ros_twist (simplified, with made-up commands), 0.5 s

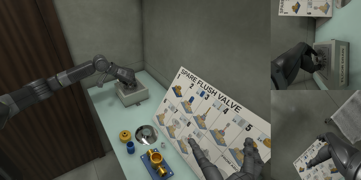R 496 -181 304, 70 71 -2, 71 -70 11, 96, tips 15 -12 123, 21 106 124, 4 106 125, -13 107 122, -28 104 102. L 623 382 91, 44 28 -86, -56 83 -2, 23, tips 15 -19 124, 15 -70 126, 6 -44 65, -10 -41 58, -22 -41 52. Base. Camera 240 -248 636, 43 66 -62, 81 -59 -7

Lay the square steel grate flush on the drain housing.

right_twist: {linear: {x: 0.001, y: 0.000, z: 0.000}, angular: {x: 0.00, y: 0.00, z: 0.00}}
right_gripper: {position: 0.096}
right_thumb: {thumb_x: 0.000, thumb_y: 0.000, thumb_z: 0.000}
right_index: {index_x: 0.000, index_y: 0.000, index_z: 0.000}
right_middle: {middle_x: 0.000, middle_y: 0.000, middle_z: 0.000}
right_ring: {ring_x: 0.000, ring_y: 0.000, ring_z: 0.000}
right_little: {little_x: 0.000, little_y: 0.000, little_z: 0.000}
left_twist: {linear: {x: -0.055, y: -0.014, z: 0.090}, angular: {x: 0.00, y: 0.00, z: 0.00}}
left_gripper: {position: 0.022}
left_thumb: {thumb_x: 0.000, thumb_y: -0.008, thumb_z: 0.000}
left_index: {index_x: 0.000, index_y: 0.000, index_z: 0.000}
left_middle: {middle_x: 0.000, middle_y: 0.000, middle_z: 0.009}
left_ring: {ring_x: 0.000, ring_y: 0.003, ring_z: 0.010}
left_little: {little_x: 0.000, little_y: 0.002, little_z: 0.005}
cmd_vel: {linear: {x: 0.000, y: 0.000}, angular: {z: 0.000}}
